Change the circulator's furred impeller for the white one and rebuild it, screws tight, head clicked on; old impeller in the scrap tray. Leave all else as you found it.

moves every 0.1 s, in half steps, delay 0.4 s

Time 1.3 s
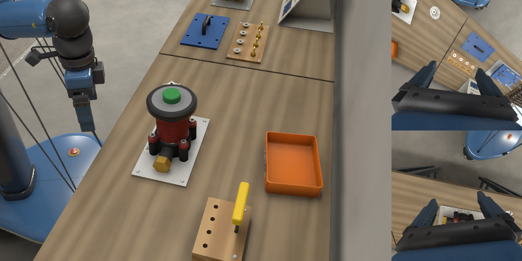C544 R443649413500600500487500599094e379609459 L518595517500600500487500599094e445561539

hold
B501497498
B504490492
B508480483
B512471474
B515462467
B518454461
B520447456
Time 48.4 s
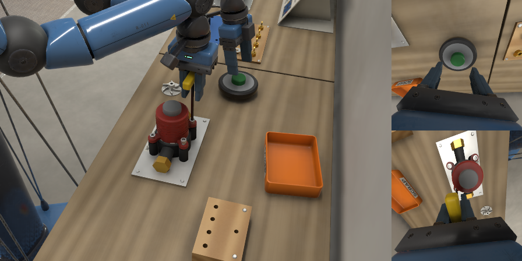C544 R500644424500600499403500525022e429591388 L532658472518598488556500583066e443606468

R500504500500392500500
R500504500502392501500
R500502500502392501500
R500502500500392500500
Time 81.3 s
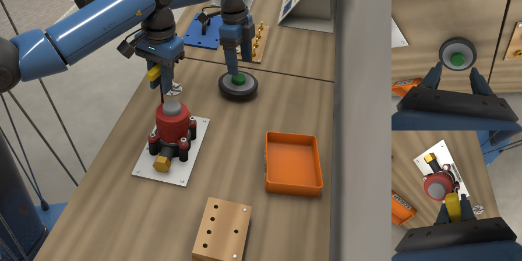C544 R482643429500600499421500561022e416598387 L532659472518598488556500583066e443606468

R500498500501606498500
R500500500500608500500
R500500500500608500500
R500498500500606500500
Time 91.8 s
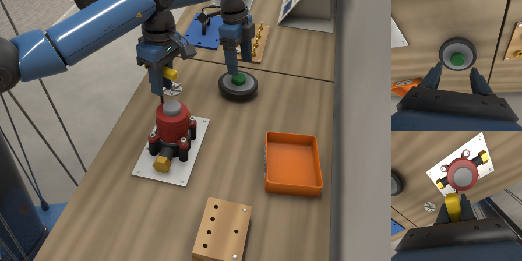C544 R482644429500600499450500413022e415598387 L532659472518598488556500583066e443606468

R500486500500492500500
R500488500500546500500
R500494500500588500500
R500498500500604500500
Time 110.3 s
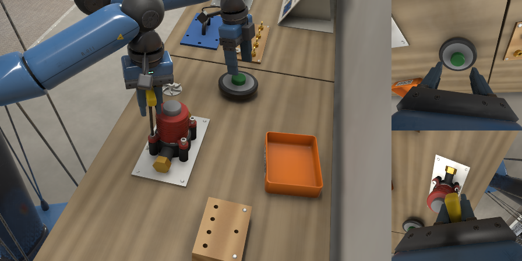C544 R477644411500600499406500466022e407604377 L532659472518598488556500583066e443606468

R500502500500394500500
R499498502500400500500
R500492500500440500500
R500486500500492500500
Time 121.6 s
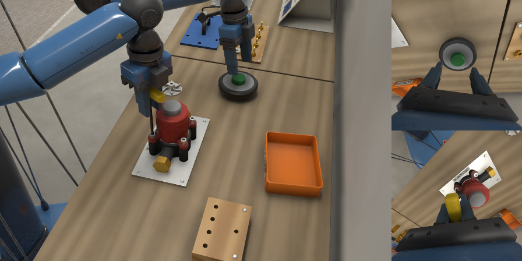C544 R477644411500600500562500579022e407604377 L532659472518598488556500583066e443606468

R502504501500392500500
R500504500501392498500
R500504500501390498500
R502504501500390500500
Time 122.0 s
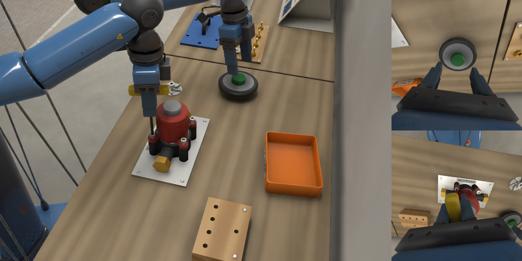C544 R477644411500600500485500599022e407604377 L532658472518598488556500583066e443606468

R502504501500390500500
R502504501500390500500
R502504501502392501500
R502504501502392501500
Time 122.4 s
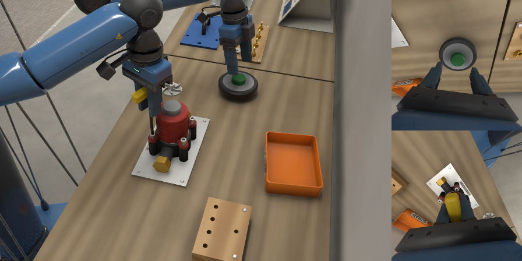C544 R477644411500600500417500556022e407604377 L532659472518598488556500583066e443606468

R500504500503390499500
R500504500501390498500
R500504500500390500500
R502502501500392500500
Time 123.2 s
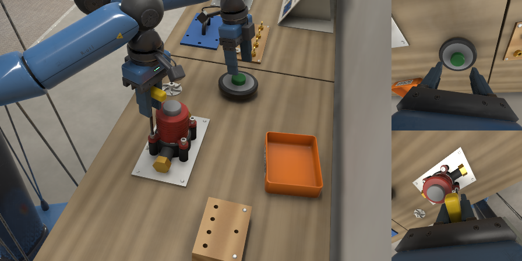C544 R477644411500600499449499414022e407604377 L532659472518598488556500583066e443606468

R500486500500492500500
R500488500500546500500
R500496500500586500500
R500498500500604500500
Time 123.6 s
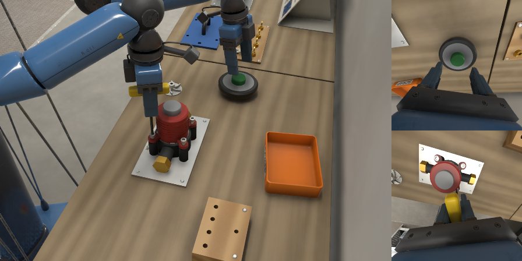C544 R477644411500600500522500402022e407604377 L532659472518598488556500583066e443606468

R498500499500606500500
R497500501498606499500
R499500502498608499500
R500498500500608500500
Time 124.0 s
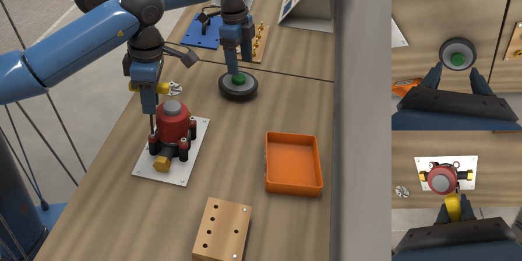C544 R477642411500600500480500402022e408603377 L532659472518598488556500583066e443606468

R500498500500606500500
R500498500500606500500
R500500500500606500500
R500500500500606500500
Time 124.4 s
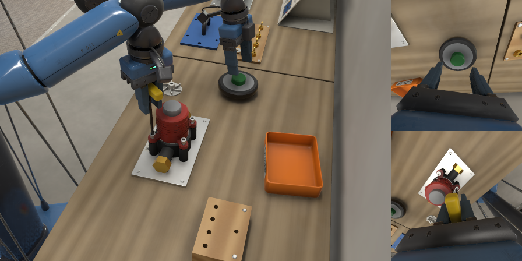C544 R477642411500600499415500448022e407604377 L532659472518598488556500583066e443606468

R498500499500606500500
R497498501500606500500
R499498502500608500500
R500500500498608499500
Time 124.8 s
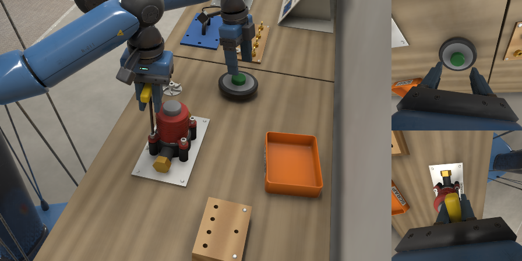C544 R477642411500600500403500526022e408603377 L532659472518598488556500583066e443606468

R500500500498606499500
R500500500500606500500
R500498500501608498500
R500498500501608498500
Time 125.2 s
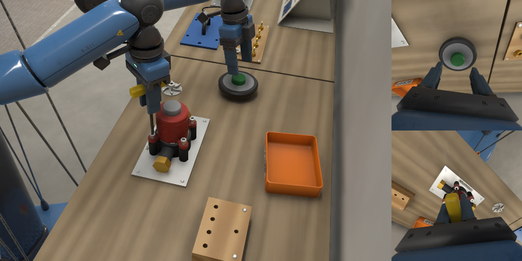C544 R477642411500600500453500588022e407604377 L532659472518598488556500583066e443606468

R500500500500606500500
R500500500500606500500
R500498500500606500500
R500498500500606500500
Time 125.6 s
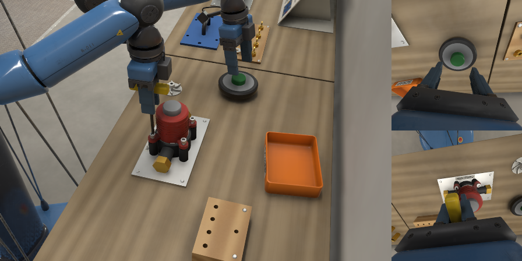C544 R477642411500600500532500595022e407604377 L532659472518598488556500583066e443606468

R500500500500608500500
R498500499500608500500
R498500499500598500500
R500500500500562500500
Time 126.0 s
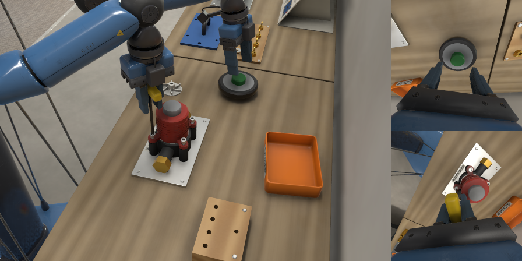C544 R477642411500600500590500543022e408603377 L532659472518598488556500583066e443606468

R500502500
R500508500
R500514500
R500510500
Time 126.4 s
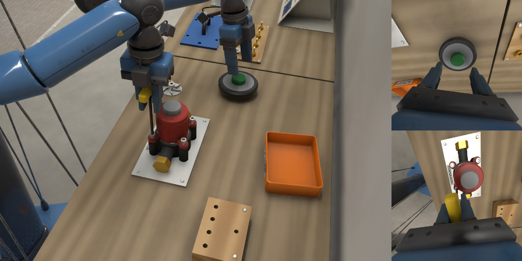C544 R477642411500600500595500470022e408603377 L532659472518598488556500583066e443606468

hold
hold
R500504500500454500500
R500504500500410500500
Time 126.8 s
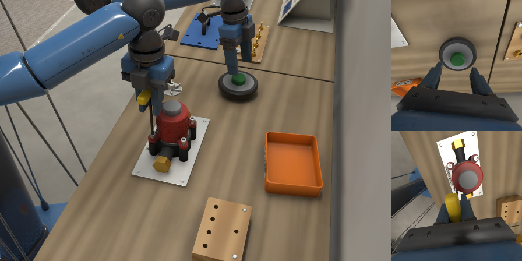C544 R477644411499600500594501466022e407604377 L532659472518598488556500583066e443606468

R500504500500394500500
R500504500500392500500
R500504500500390500500
R500504500500390500500
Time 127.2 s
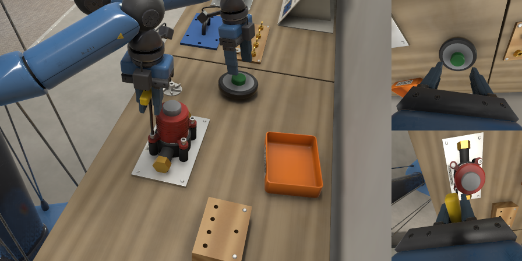C544 R477644411500600500599500489022e407604377 L532659472518598488556500583066e443606468

R501504498501392498500
R501504498501392498500
R501504498500390500500
R502504501500390500500
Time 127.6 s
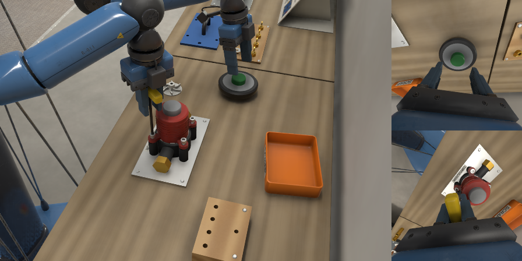C544 R477644411500600500576501565022e407604377 L532659472518598488556500583066e443606468

R502504501500392500500
R502504501501390498500
R502504501501390498500
R502504501501390498500
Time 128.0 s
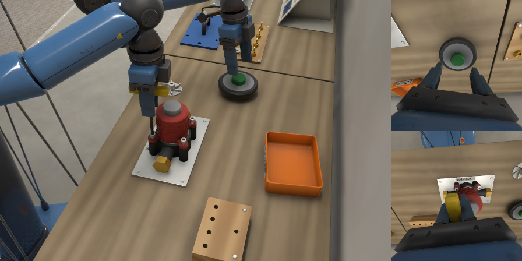C544 R477644411500600500505500600022e407604377 L532658472518598488556500583066e443606468

R502504501500390500500
R502504501500392500500
R502504501503392499500
R502504501503390499500
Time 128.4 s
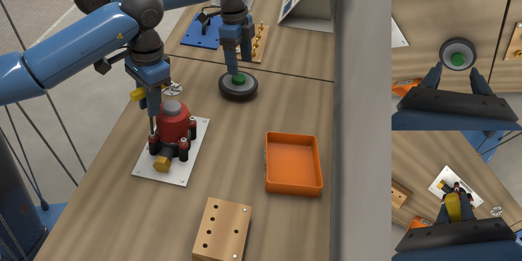C544 R477644411500600499431500572022e407604377 L532658472518598488556500583066e443606468

R502504501501390498500
R502504501501390498500
R502504501502392501500
R502504501502390501500
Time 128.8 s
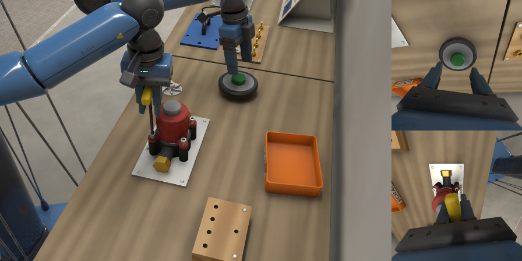C544 R477644411499600499400499499022e407604377 L532659472518598488556500583066e443606468

R500502500500390500500
R499502502501392498500
R500502500501392498500
R500500500502398501500
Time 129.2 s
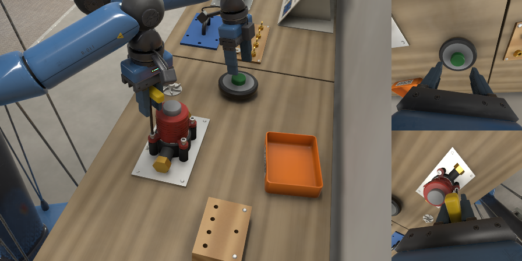C544 R477644411499600499433499426022e407604377 L532658472518598488556500583066e443606468

R500492500502440501500
R500486500500492500500
R500488500500546500500
R499494502500586500500
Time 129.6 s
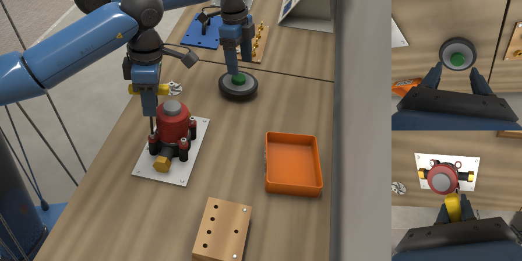C544 R477644411500600500507500400022e407604377 L532659472518598488556500583066e443606468

R499498502500604500500
R500500500498606499500
R500500500498606499500
R500500500500606500500
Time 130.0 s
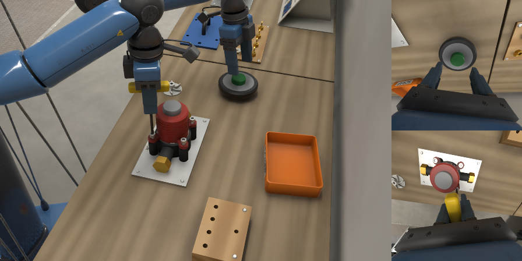C544 R477642411500600500499500400022e407604377 L532659472518598488556500583066e443606468

R498500499500606500500
R498498499500606500500
R498498499500608500500
R500500500500608500500
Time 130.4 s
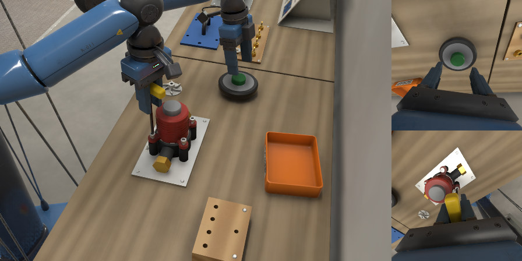C544 R477642411500600499435500424022e407603377 L532659472518598488556500583066e443606468

R500500500500606500500
R500498500500606500500
R499498502500606500500
R499500502500606500500
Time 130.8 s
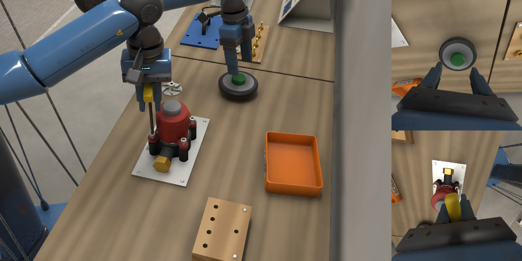C544 R477642411500600500400500506022e407604377 L532659472518598488556500583066e443606468

R500500500500606500500
R500500500500608500500
R500498500500608500500
R500498500498606499500
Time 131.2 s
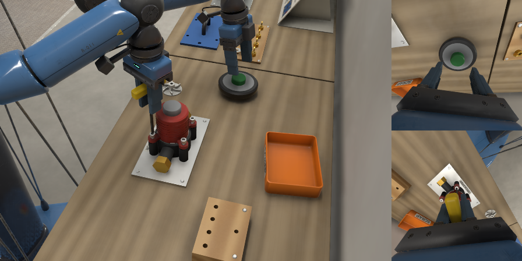C544 R477642411500600500436500576022e408603377 L532659472518598488556500583066e443606468

R500498500498606499500
R499500502500606500500
R500500500501606498500
R501500498501608498500
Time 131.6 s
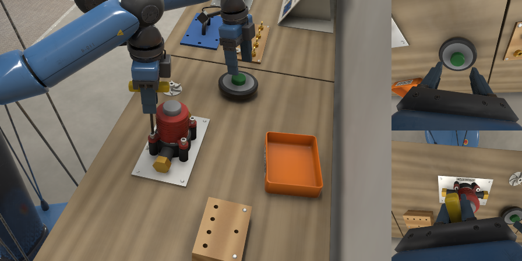C544 R477642411500600500512500599022e408603377 L532659472518598488556500583066e443606468

R498498499500608500500
R498498499500606500500
R500498500500606500500
R500500500500600500500
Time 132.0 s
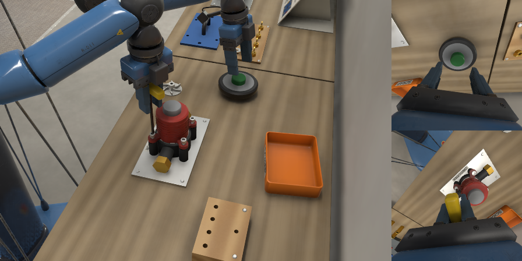C544 R477642411500600500580500560022e408603377 L532659472518598488556500583066e443606468

R500502500500562500500
R500504500
R500508500
R498512499500500500500
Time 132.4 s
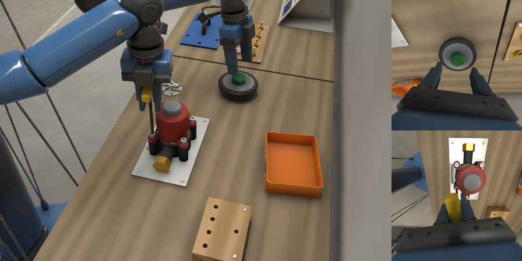C544 R477642411500600500599500484022e407604377 L532659472518598488556500583066e443606468

R500510500
hold
hold
R500504500500456500500
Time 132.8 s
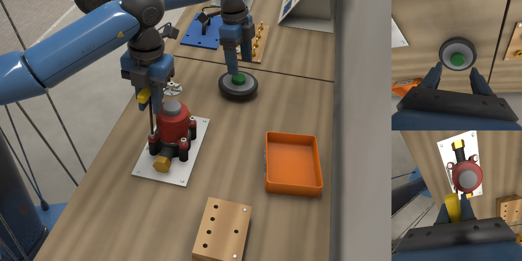C544 R477643411500600500594500466022e407603377 L532659472518598488556500583066e443606468

R500504500500410500500
R500504500500394500500
R500504500500392500500
R500504500500392500500
R500504500500392500500
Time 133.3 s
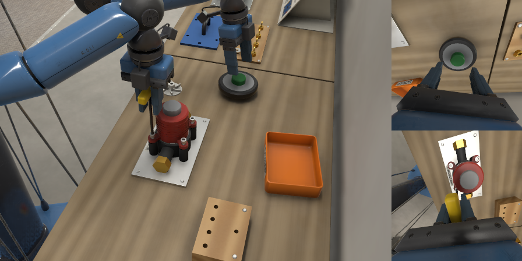C544 R477644411500600500598500478022e407604377 L532659472518598488556500583066e443606468

R500504500500392500500
R500504500500392500500
R500504500500392500500
R501504498500392500500
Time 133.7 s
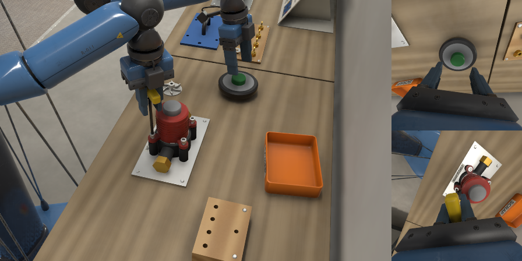C544 R477644411500600500583500555022e407604377 L532659472518598488556500583066e443606468

R501504498500392500500
R503504499500392500500
R502504501500392500500
R502504501501392498500
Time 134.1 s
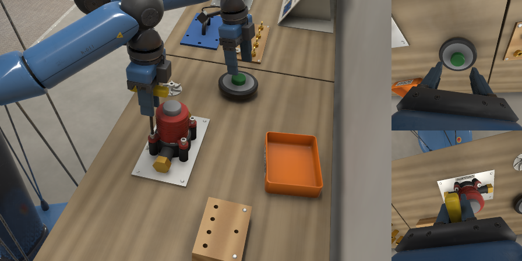C544 R477644411500600499528501596022e407604377 L532659472518598488556500583066e443606468

R500504500501392498500
R502504501503392499500
R502504501500392500500
R502504501500392500500
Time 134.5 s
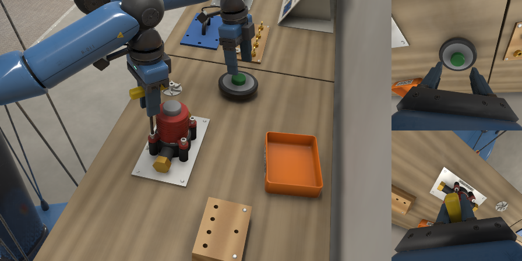C544 R477644411499600499441500581022e407603377 L532658472518598488556500583066e443606468

R502504501500392500500
R502504501502392501500
R500504500503392499500
R500502500503392499500
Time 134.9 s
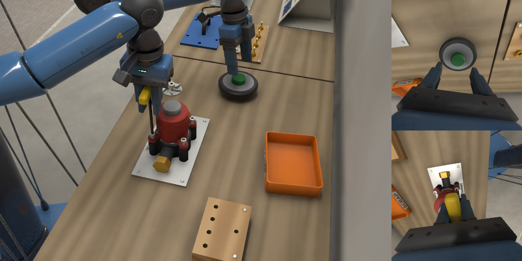C544 R477643411500600499401500513022e407604377 L532658472518598488556500583066e443606468

R500502500500392500500
R501500503500400500500
R499492502500442500500
R500486500
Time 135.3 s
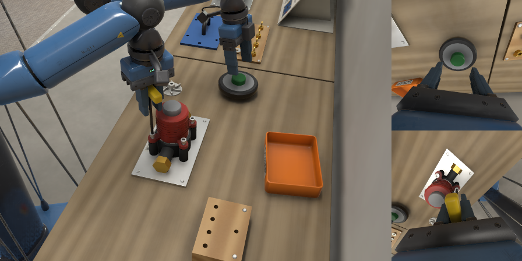C544 R477643411500600499422499437022e407604377 L532659472518598488556500583066e443606468

R500490500500502500500
R500496500
hold
hold
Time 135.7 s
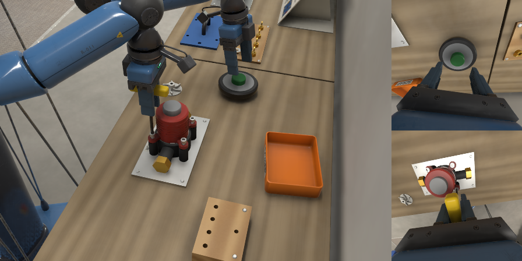C544 R477643411500600499477499403022e407604377 L532659472518598488556500583066e443606468

R498492499 L497488498
R500486496 L493476492
R501492482500504500500 L480466475502500501500
R499500465500510500500 L463462456502500501528
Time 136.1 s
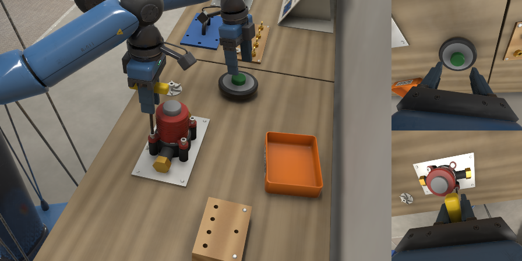C544 R477642411500600499476499403022e408603378 L532659472518598488556500583066e443606468

R500506444500518500500 L447468435
R501506427500524500500 L438476423501500503500
R502508409500528500500 L434480418
R503506398500530500500 L436484419501500503500
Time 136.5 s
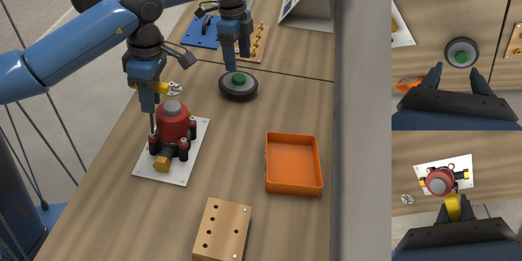C544 R478640408500600499473499404022e408604377 L529653469517598489555500583066e441606467

R503504395500532500500 L436486419
R504502394498534499500 L434486418501500503500
R504500394498532499500 L434486418
R503500395497532501500 L436486419501500503500
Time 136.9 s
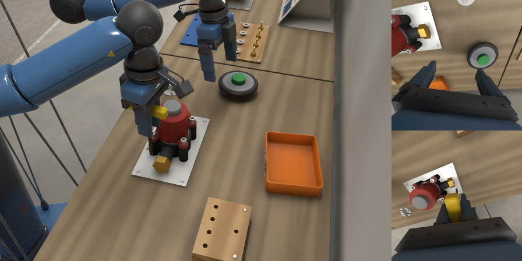C544 R478642391500600500456500410022e404605371 L516647452516598490555500583094e430608464

R502500404497530501500 L438486420
R503498419500526500500 L442488425500502504500
R503498439500518500500 L453496441
R502500457498512499500 L468502456
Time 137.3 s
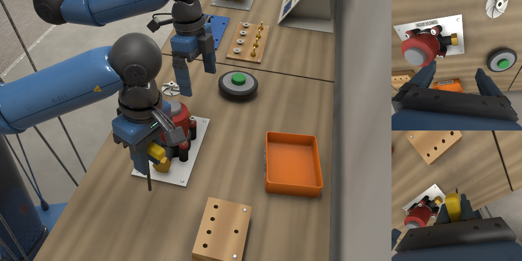C544 R479642367500600500435500424022e402606365 L501644434515598491555499583094e421609464

R501500475498508499500 L482506476
R500498488 L493508492
R500498496500502500500 L498506499
R500498500
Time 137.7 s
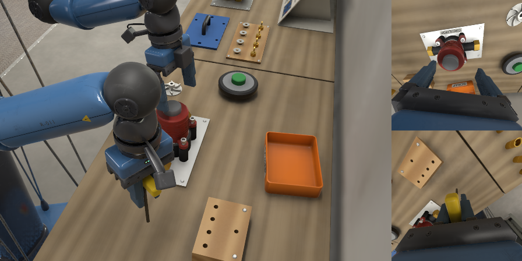C544 R479642351500600500423500437022e403606361 L490643419513599492556499583094e418609465

hold
hold
L498508499
L498518499
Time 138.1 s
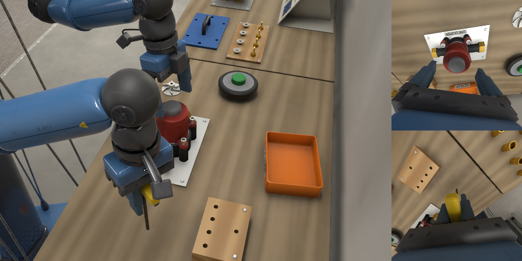C544 R480642348500600500421500439022e403606360 L488644417513599491556500583094e417609465

L500530500
L500540500
L500538500
L500528500
L500518500
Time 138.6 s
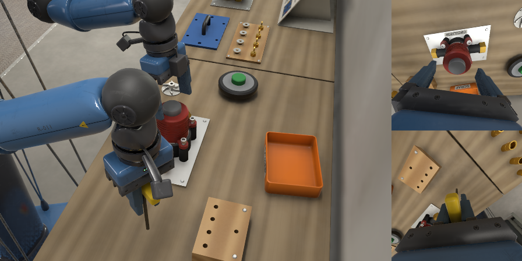C544 R480642348500600500421500439022e403606360 L488646417513599491556500583094e417609465

L500510500
hold
hold
L500500500500498500460
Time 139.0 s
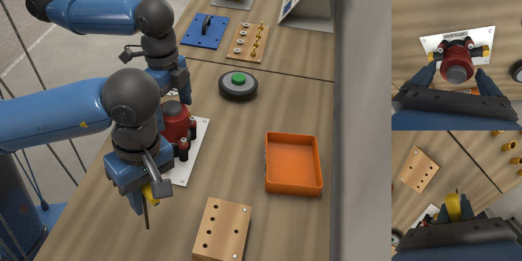C544 R480642348500600500421500439022e403606360 L489654417513599491556500583094e416609466

L500500500500498500460
L500500500500500500460
hold
hold
